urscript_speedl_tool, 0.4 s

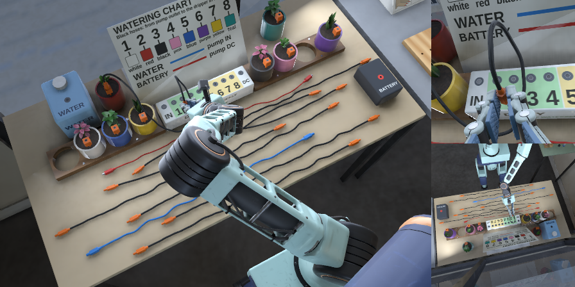R -95 1076 599, -45 71 54, 77 0 64, 12. Base. Camera 1200, -1 92 40, 100 1 0

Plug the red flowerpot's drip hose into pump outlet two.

speedl(in_tool([0.051, 0.049, 0.094, 0.01, 0.16, 0.02]), a=5)
rq_move(244)
set_base([0.000, 0.000, 0.000])
